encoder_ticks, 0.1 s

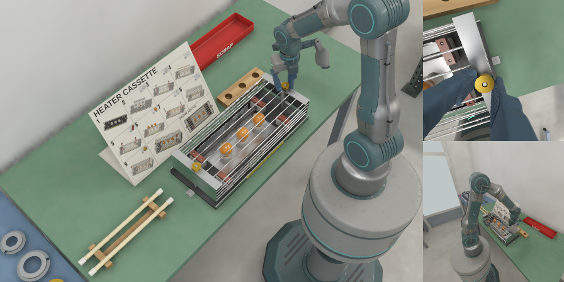R joints 13 13 127 -10 43 -154, 407 -116 129, -6 -10 -99, -53 -84 12, 28. Torso joints 173. Base. Camera -171 858 1347, 41 -41 -82, -72 -69 -2
2196,2193,3492,1939,2534,301,28,173,0,0,2048

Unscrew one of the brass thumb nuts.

2191,2192,3496,1922,2523,246,19,173,0,0,2048
